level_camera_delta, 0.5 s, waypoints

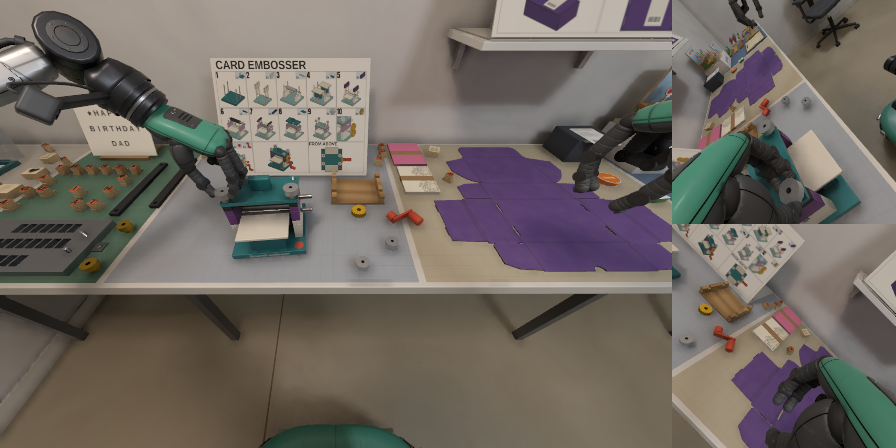R 338 175 223, 0 100 0, -20 0 98, 24, tips 15 27 125, 23 66 126, 6 67 126, -10 41 66, -21 39 59. L -202 245 319, 1 100 0, -100 1 -5, 17, tips 17 -30 124, 24 -65 126, 6 -59 124, -10 -42 56, -22 -42 51. Base. Head 0 32. Camera 388, 0 72 69, 100 0 0

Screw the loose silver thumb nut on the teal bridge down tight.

R500500499500500500501t500500500r500500500l500500499 L500499499500536500485t496471487i497521492m500510495r500500500l500500500 E501500
